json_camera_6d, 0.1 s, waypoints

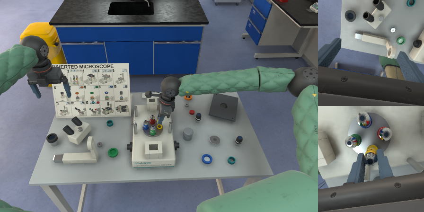R 4 64 1074, -23 69 68, -4 -71 70, 24. L -427 -47 901, -2 71 71, 100 -3 5, 110. Camera 950, 2 -71 -71
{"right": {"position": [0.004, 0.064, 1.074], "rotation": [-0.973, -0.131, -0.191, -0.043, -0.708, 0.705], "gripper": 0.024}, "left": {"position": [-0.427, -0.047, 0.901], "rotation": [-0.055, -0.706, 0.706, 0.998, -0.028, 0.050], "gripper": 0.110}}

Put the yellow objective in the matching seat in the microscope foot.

{"right": {"position": [0.004, 0.072, 1.083], "rotation": [-0.973, -0.131, -0.190, -0.043, -0.708, 0.705], "gripper": 0.013}, "left": {"position": [-0.427, -0.047, 0.902], "rotation": [-0.056, -0.706, 0.706, 0.998, -0.028, 0.051], "gripper": 0.110}}
